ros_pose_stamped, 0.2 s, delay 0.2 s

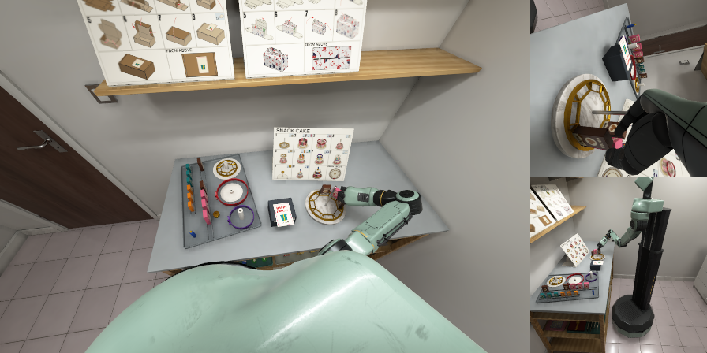R 151 -642 913, 43 -49 -76, 73 68 -2, 13, tips 20 34 149, 21 79 150, 8 52 89, -14 48 80. Base. Head -43 52. Camera 85 -52 1641, 45 -42 -79, -68 -73 0
pose: {position: {x: 0.1512, y: -0.6421, z: 0.9134}, orientation: {x: 0.373, y: 0.861, z: -0.146, w: 0.315}}
gripper: {position: 0.0125}
thumb: {thumb_x: 0.0197, thumb_y: 0.0339, thumb_z: 0.1490}
index: {index_x: 0.0207, index_y: 0.0787, index_z: 0.1500}
middle: {middle_x: 0.0084, middle_y: 0.0522, middle_z: 0.0894}
ring: {ring_x: -0.0136, ring_y: 0.0483, ring_z: 0.0798}
base: {forward: 0.0000, left: 0.0000, turn_left: 0.000}
head: {pan: -0.749, tilt: 0.906}

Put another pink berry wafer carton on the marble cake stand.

pose: {position: {x: 0.1663, y: -0.6404, z: 1.0004}, orientation: {x: 0.370, y: 0.863, z: -0.142, w: 0.314}}
gripper: {position: 0.0123}
thumb: {thumb_x: 0.0198, thumb_y: 0.0339, thumb_z: 0.1490}
index: {index_x: 0.0205, index_y: 0.0784, index_z: 0.1499}
middle: {middle_x: 0.0083, middle_y: 0.0523, middle_z: 0.0896}
ring: {ring_x: -0.0137, ring_y: 0.0482, ring_z: 0.0794}
